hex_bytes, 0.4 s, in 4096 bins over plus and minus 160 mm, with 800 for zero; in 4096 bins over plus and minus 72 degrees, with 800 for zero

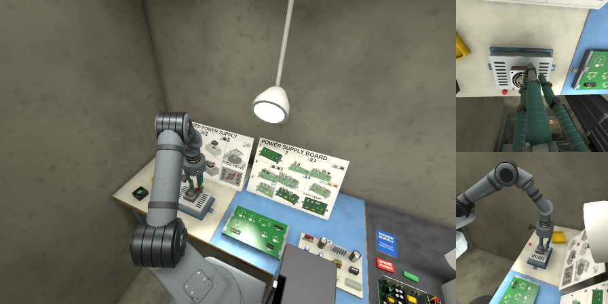R -149 782 638, -1 100 0, 94 1 34, 30. Base. Camera 887, 0 65 76, 100 0 0

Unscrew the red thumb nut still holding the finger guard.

8008058017F77FFD4FC3B800800800
